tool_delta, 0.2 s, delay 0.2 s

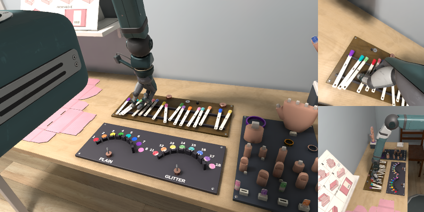R -106 443 646, -37 83 -40, 53 55 65, 0, tips 47 42 120, 20 42 118, 5 40 64. Base. Camera 1273, -5 56 83, 100 9 0

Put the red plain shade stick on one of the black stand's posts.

R494501499500500500500t499505499i500500500m500500500
